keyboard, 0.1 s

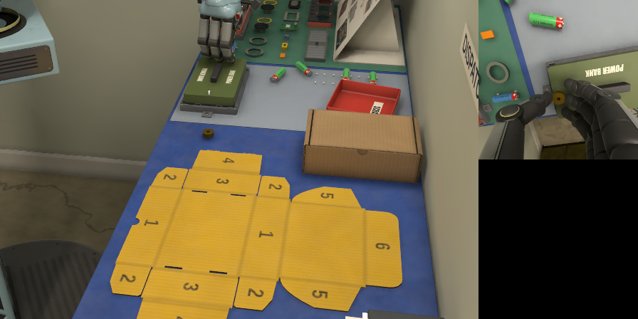R -43 721 1551, 1 100 0, -37 1 -93, 22, tips 0 -23 176, 30 19 178, 0 22 178, -30 17 177. Base. Camera 1610, 0 57 82, 100 0 0

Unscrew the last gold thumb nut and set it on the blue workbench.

> x2 middle 0 1 0
